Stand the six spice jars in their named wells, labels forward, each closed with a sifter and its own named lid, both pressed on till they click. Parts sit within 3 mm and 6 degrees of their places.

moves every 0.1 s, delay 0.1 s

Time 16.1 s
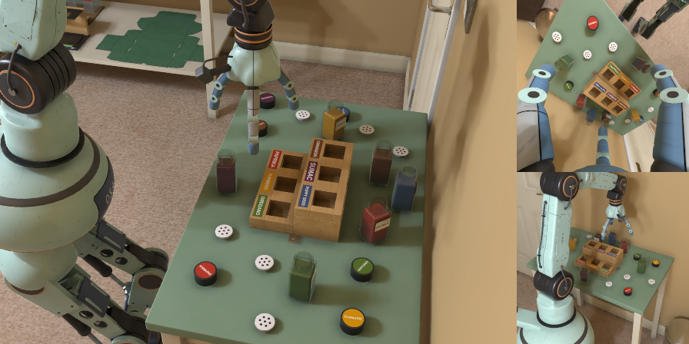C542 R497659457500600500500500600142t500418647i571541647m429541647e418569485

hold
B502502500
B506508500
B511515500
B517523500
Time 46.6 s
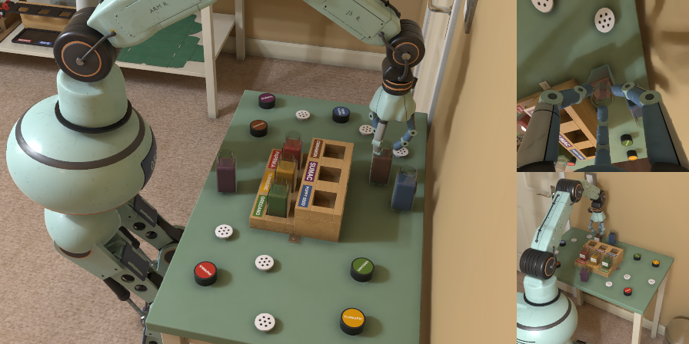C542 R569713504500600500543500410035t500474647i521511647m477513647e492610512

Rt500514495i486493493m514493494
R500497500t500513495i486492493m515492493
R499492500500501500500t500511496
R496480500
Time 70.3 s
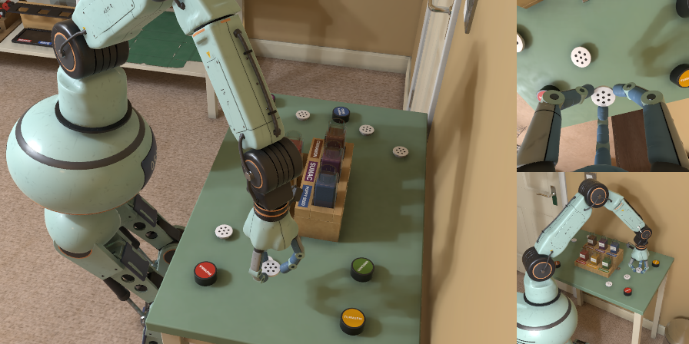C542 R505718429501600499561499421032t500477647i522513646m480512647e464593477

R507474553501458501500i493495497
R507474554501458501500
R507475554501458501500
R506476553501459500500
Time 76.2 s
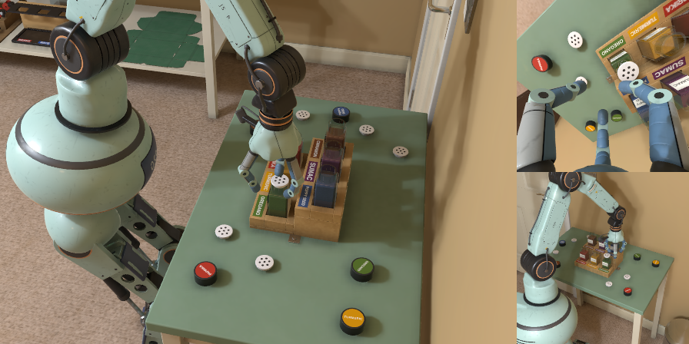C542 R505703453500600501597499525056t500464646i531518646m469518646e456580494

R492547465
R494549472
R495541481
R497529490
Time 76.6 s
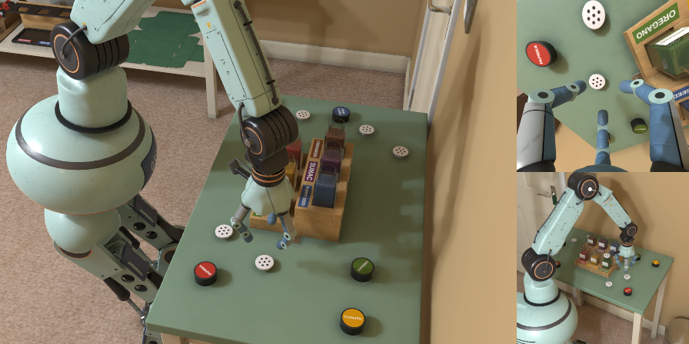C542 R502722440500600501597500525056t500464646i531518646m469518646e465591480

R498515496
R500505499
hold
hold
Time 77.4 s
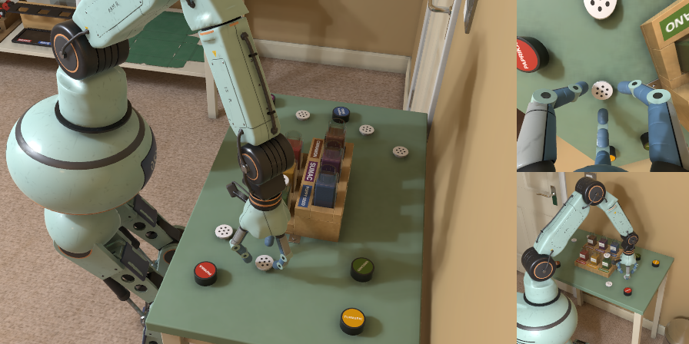C542 R502733439500600500597500525048t500468646i528516646m472516646e469597476

R500510500i496498500m504498500
R500504500t500504500i496498500m504498500
Rt500504500i496498500m504497500
Rt500504500i496497500m504497500
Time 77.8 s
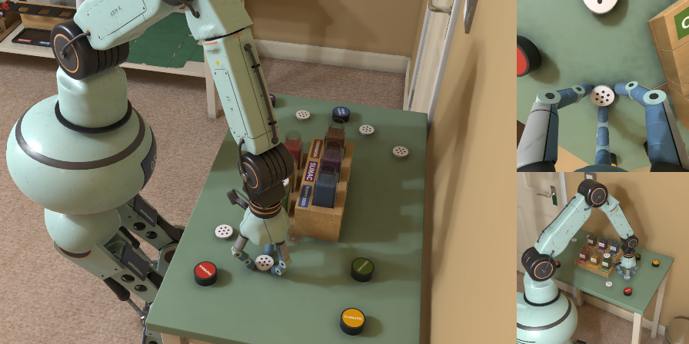C542 R502735439500600500597500525038t500473646i524514646m477514646e470599475

R500501500t500504500i496497500m504497500
Rt500504500i496497500m504498500
Rt500501499i498499499m502499499
Rt500504498i494497497m506497497
Rt500506497i492495496m508495496
R500500500
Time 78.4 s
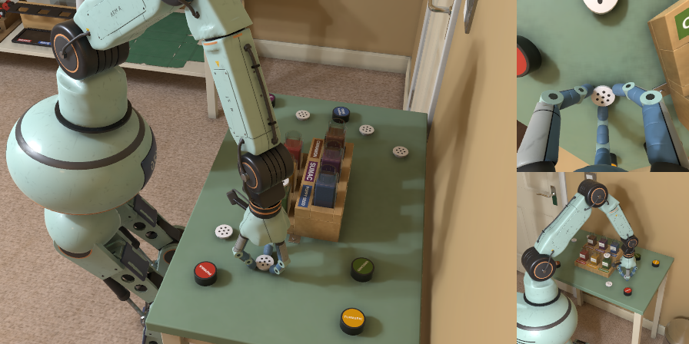C542 R502735439500600500597500525032t500476646i521512646m479512646e470599475

R500497500i493496497
R500493501
R503483503500499500500
R508472507m507496497
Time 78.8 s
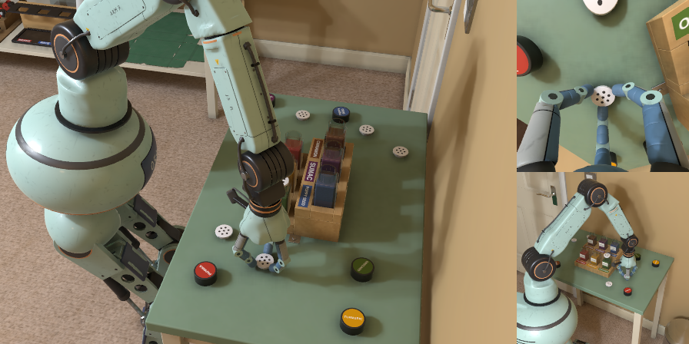C542 R502733439500600500597500525032t500476646i521512646m479512646e469597477

R516462514500498500500
R523456519500496500500
R526453522500495501500
R527453523500495501500
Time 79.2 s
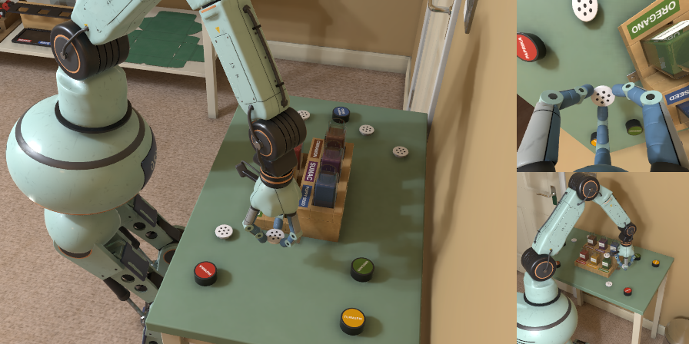C542 R511713447500600500595500531032t500476646i521512646m479512646e465588487

R528453524501495500500
R527455524501495500500
R530459525501494500500
R532466527500495500500
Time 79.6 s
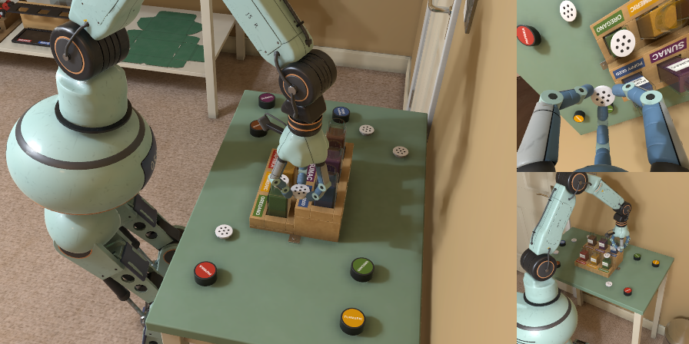C542 R522695457500600500593500537032t500476646i521512646m479512646e461582497

R528480523500496500500
R520493517501497500500
R511499509
hold
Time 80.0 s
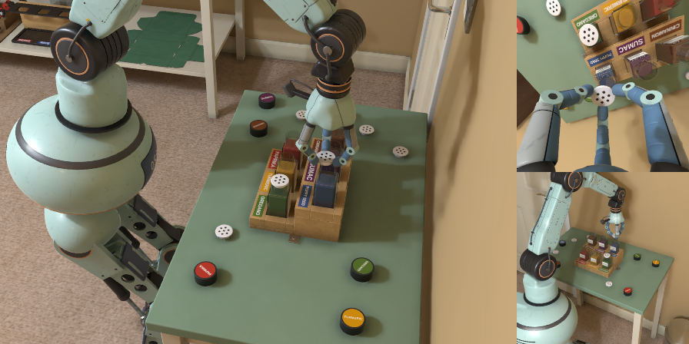C542 R533688466500600500591500543032t500476646i521512646m479512646e464583500

hold
hold
hold
R500507499
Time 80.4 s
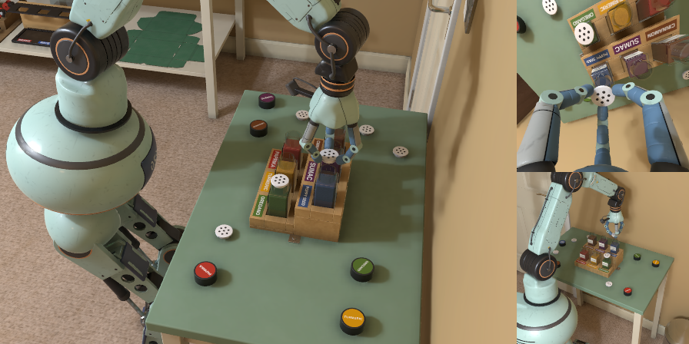C542 R533688466500600500591500542032t500476646i521512646m479512646e464583500

R500514499
R500514500500499500500
R500512500
R500511500
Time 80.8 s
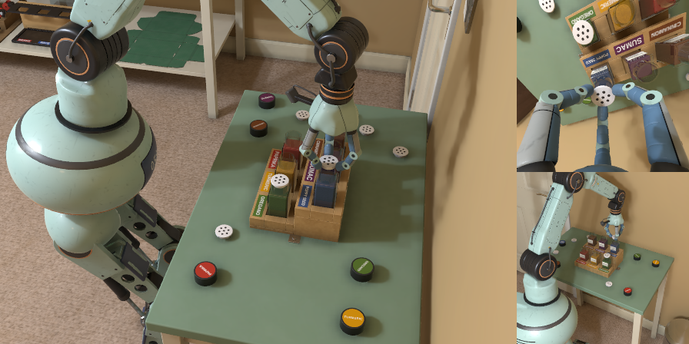C542 R533693466500600500590500543032t500476646i521512646m479512646e466585499

R500511500
R500507500
hold
hold
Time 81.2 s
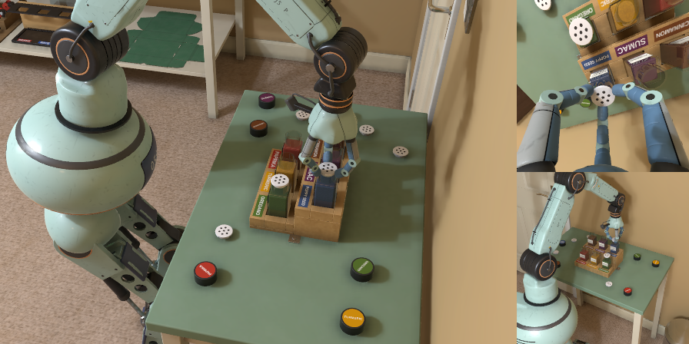C542 R533696466500600500590500543032t500476646i521512646m479512646e467586498

Rt500504499i495496498m506498498
Rt500501499i498499499m502499499
Rt500499500i501501500m499500500
Rt500497500i502502500m498501500
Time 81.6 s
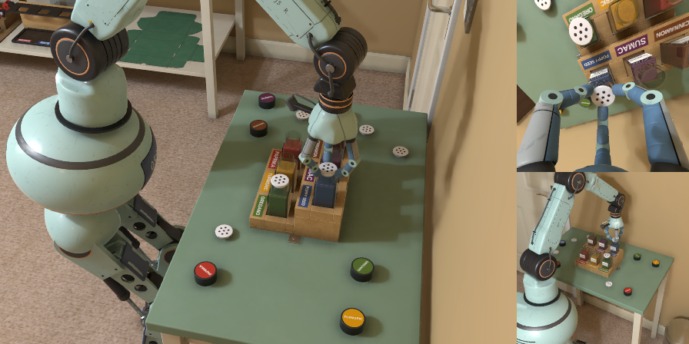C542 R533696466500600500590500543033t500475646i522512646m479512646e467586498

Rt500498500m498501500
hold
R500499500
R500492500t500499500i501500500m499501500
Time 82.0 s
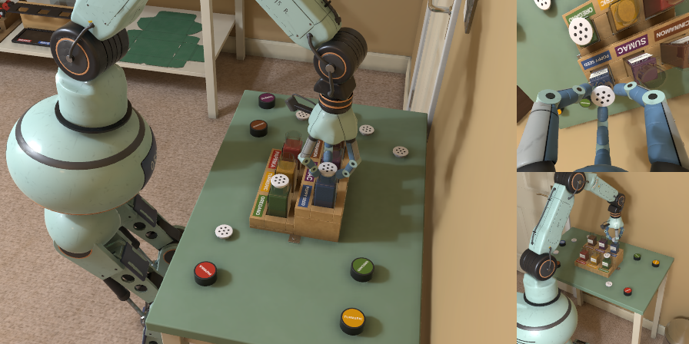C542 R533696466500600500590500543037t500473646i523514646m477513646e467586498

R500486500
R500490500m499501501
R500496500t500499501
hold
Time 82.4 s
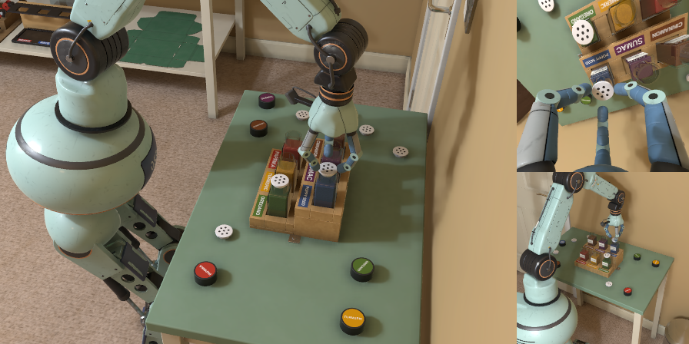C542 R533692466500600500590500543039t500472646i524514646m476514647e465584499

Ri501501501
Rt500506500i496498501m506497500
Rt500513500i490494501m511494500
R500499500t500513500i489494500m511494500
R500501500t500504499i494496498m506497498
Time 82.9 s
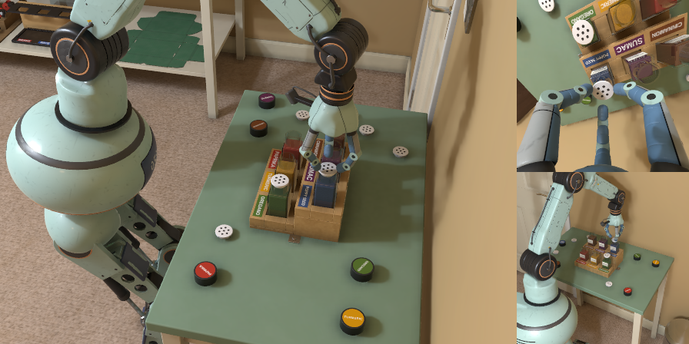C542 R533692466500600500590500543026t500480647i519511648m482511647e465584499

R500503500t500513494i483490491m517490491
R500507500t500506498i493496497m507496497
R500510500t500512495i487493493m513492493
R500511500t500512493i485492490m514492490
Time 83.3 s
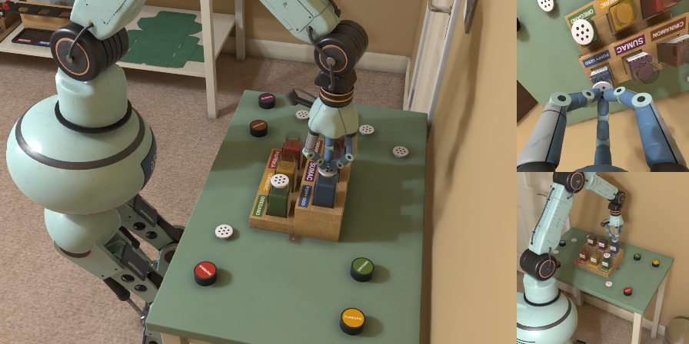C542 R533694466500600500590500543001t500490644i507504643m493504643e466585498

R500511500t500494504i506503504m494504504
R501512501t500491505
R502513501t500493504i504503503m496502503
R501514501t500497502i499500501m501500501
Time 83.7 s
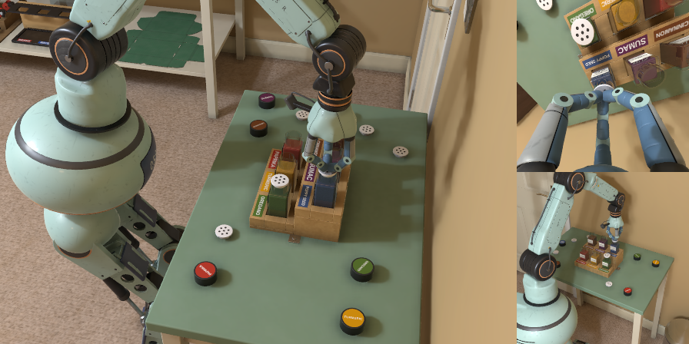C542 R533695466500600500590500543000t500492643i507503643m493504643e467585498

Rt500499502i498500500m502499500
hold
Rt500500501
R501512501t500499502
R501504501t500492503i504503502m496503502
R502493501t500481504i516510504m484510504
R505484506t500475504i524514504m476514504
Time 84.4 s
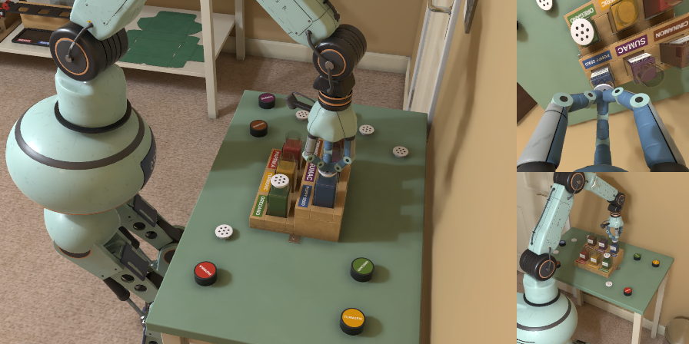C542 R533695466500600500590500543003t500489644i508504644m492504644e466585499

R511480513t500478502i521512502m479512502
R522489525
R534501537
R540508543
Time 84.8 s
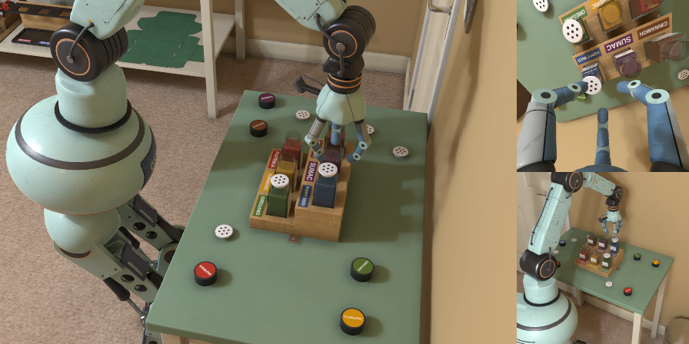C542 R540689474500600500590500543054t500464647i530517647m470517647e469586503

R541511545
R538519543
R537528541500500499500
R536533539
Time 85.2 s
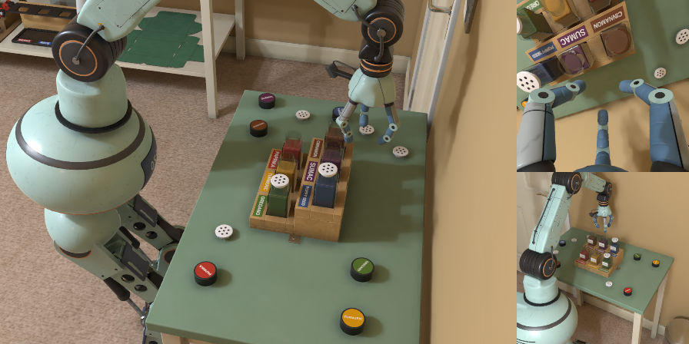C542 R557696494499600500590501543057t500463647i531518646m469518646e482597509

R535535539
R535535539
R535535539
R535534538
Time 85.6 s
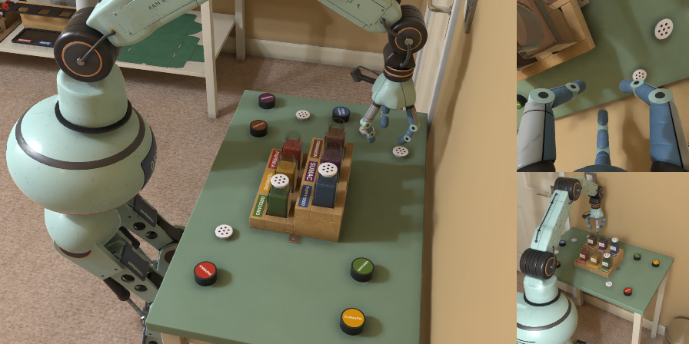C542 R573711511499600500590501543057t500463647i531518646m469518646e495615516

R532534535
R525530527
R515523516
R507513507
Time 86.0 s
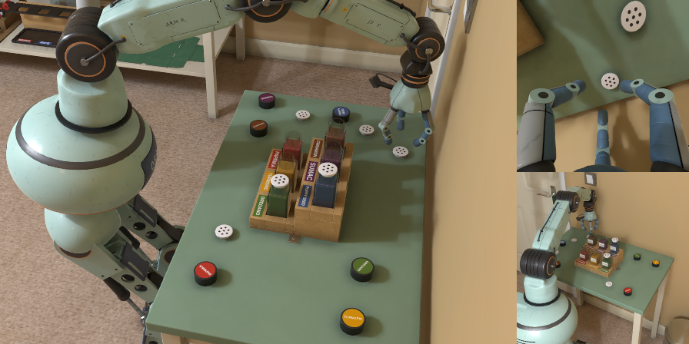C542 R585724525499600500590501543057t500463647i531518646m469518646e503635522

hold
hold
hold
hold
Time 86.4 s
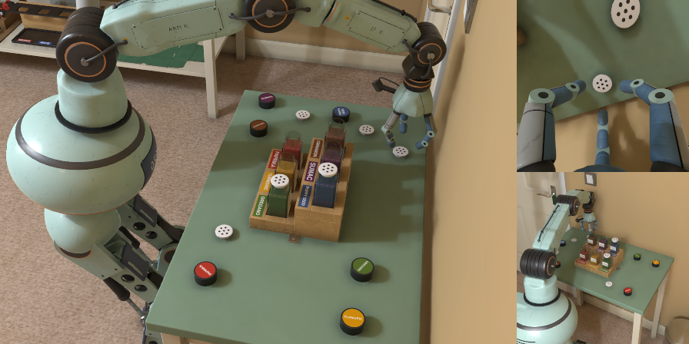C542 R585726526500600500590500543057t500463647i531518646m469518646e503636522

hold
R499511501t500506500i496498500m504498500
R498521501
R498522501t500506500i496498500m504498500
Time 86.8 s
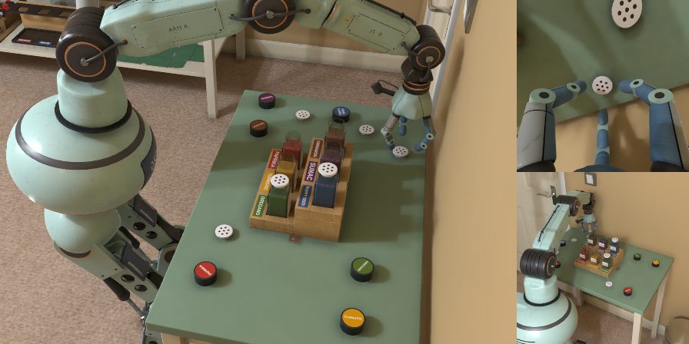C542 R585731526500600500590500543050t500467647i529517646m471517646e503638522

R499516500t500506500i496498500m504498500
R499510500t500506500i496498500m504498500
R499504500t500506500i496498500m504498500
Rt500506500i496498500m504497500
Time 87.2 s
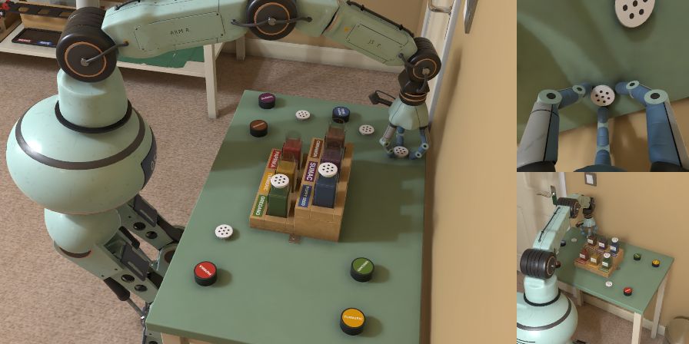C542 R585736526500600500590500543039t500474647i525514646m475515646e504640522

Rt500506500i496498500m504497500
R501500500t500506500i496498500m504497500
Rt500501500i499499500m501499500
Rt500504498i495497498m505497498
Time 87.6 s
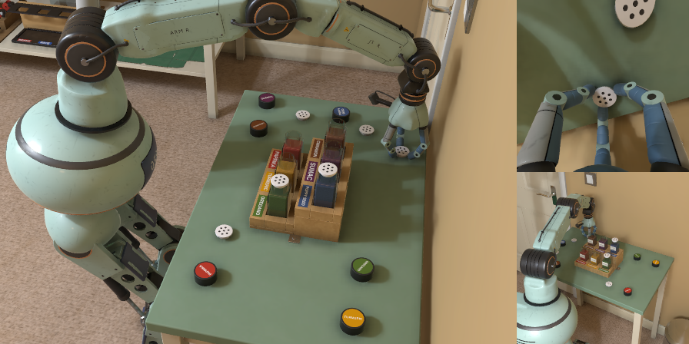C542 R585735526500600500590500543034t500478648i523514647m477513647e504640522

Rt500507496i491494496m509495496
hold
hold
R500497500i492496497
R499493500
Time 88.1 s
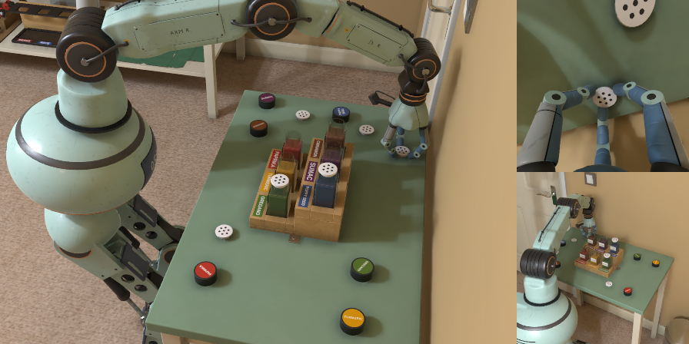C542 R585735526500600500590500543032t500479646i522513646m478513646e504640522

R494482497500499500500t500505498
R487471494500497500500
R477460488500492500500
R467455483500486501500
